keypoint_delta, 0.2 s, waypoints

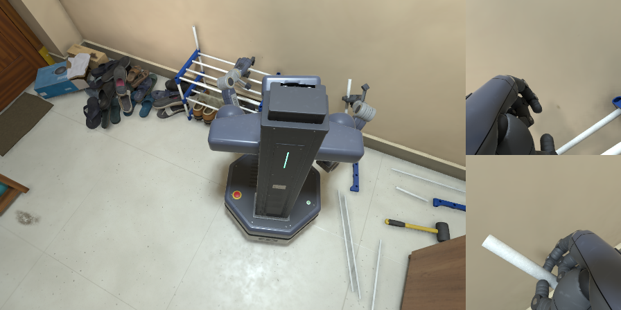R 521 1108 926, -50 51 70, 87 29 40, 2, tips 18 36 105, 18 60 107, 6 45 62, -10 43 56, -22 42 51. L 45 1075 1116, 35 76 54, -42 64 -64, 18, tips 17 -24 106, 17 -70 107, 7 -44 74, -10 -40 66, -22 -39 59. Base. Camera 1586, -5 88 48, 100 5 0

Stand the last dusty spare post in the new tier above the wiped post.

R472474519491485503482481502t502516490i504482488m500499501r500500500l500500500 L500500500499503497502497503t500500500i500501500m500500500r500500500l500500500 B500500500
